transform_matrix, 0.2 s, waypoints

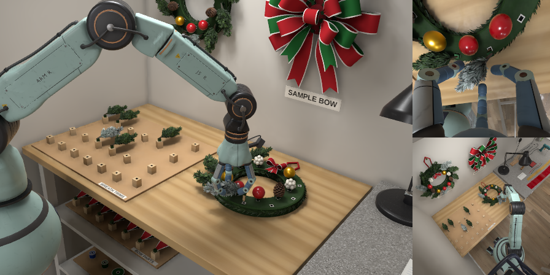R 409 -409 83, 0 4 -100, -74 -67 -2, 50, tips 0 -43 147, 24 15 144, -23 17 145. Base. Camera -408 -904 690, 73 52 -43, 59 -81 3
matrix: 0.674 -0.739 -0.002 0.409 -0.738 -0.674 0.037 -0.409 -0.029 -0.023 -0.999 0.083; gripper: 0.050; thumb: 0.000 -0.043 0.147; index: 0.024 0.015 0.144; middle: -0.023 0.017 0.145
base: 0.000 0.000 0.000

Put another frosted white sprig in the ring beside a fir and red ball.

matrix: 0.673 -0.739 -0.022 0.408 -0.737 -0.673 0.066 -0.411 -0.064 -0.029 -0.998 0.071; gripper: 0.035; thumb: 0.000 -0.016 0.139; index: 0.025 0.001 0.142; middle: -0.021 -0.002 0.140
